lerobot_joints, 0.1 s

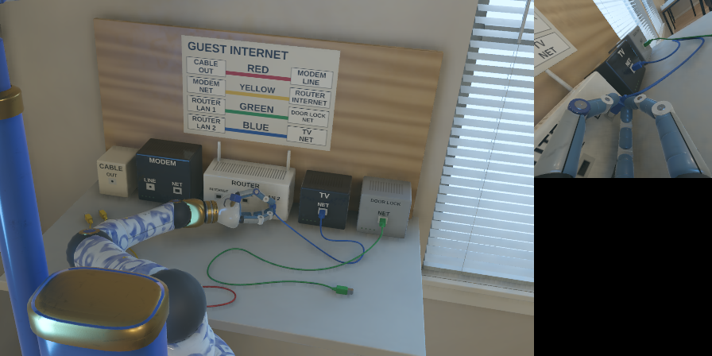R joints -54 105 -81 73 2 43 -96, 696 -64 58, 44 -89 -6, -35 -11 -93, 7, tips 0 -15 147, 7 7 144, -4 8 143. Torso joints 505. Base. Camera -609 -237 848, 87 12 -47, 16 -99 4
{"j1.pos": -53.9, "j2.pos": 104.7, "j3.pos": -80.6, "j4.pos": 72.5, "j5.pos": 2.2, "j6.pos": 43.0, "j7.pos": -95.7, "grip.pos": 5, "thumb_x.pos": 0.0, "thumb_y.pos": -14.7, "thumb_z.pos": 146.6, "index_x.pos": 7.1, "index_y.pos": 6.8, "index_z.pos": 144.5, "middle_x.pos": -4.2, "middle_y.pos": 8.4, "middle_z.pos": 143.1, "t1.pos": 505.2, "forward.pos": 0.0, "left.pos": 0.0, "turn_left.pos": 0.0}

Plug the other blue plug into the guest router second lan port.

{"j1.pos": -53.4, "j2.pos": 105.4, "j3.pos": -81.3, "j4.pos": 70.9, "j5.pos": 3.8, "j6.pos": 44.3, "j7.pos": -91.3, "grip.pos": 0, "thumb_x.pos": 0.0, "thumb_y.pos": -2.2, "thumb_z.pos": 140.6, "index_x.pos": -2.4, "index_y.pos": -1.2, "index_z.pos": 138.0, "middle_x.pos": 1.3, "middle_y.pos": -0.6, "middle_z.pos": 138.6, "t1.pos": 505.2, "forward.pos": -0.1, "left.pos": 0.0, "turn_left.pos": 0.0}
